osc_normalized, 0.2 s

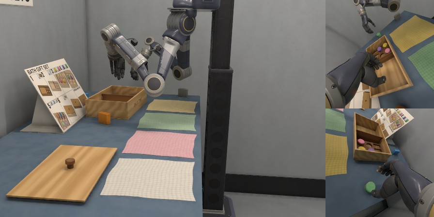R 333 -328 119, -11 9 -99, 64 77 0, 64, tips 15 7 125, 21 87 126, 4 86 126, -12 87 122, -27 88 109. L 372 141 202, 0 0 -100, 1 100 0, 30, tips 15 -24 124, 21 -69 125, 4 -69 125, -12 -70 121, -27 -72 109. Base. Camera 34 1750 475, 8 -96 -26, -100 -8 2

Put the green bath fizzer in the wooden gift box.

[-0.008, -0.040, -0.149, 0.001, 0.000, 0.016, -0.33, 0.000, 0.000, 0.000, 0.000, 0.000, 0.000, 0.000, 0.000, 0.000, 0.000, 0.000, 0.000, 0.000, 0.000, 0.000, 0.000, 0.000, 0.000, 0.000, 0.000, 0.000, 0.38, 0.000, 0.000, 0.000, 0.000, 0.000, 0.000, 0.000, 0.000, 0.000, 0.000, 0.000, 0.000, 0.000, 0.000, 0.000, 0.000, 0.000, 0.000]
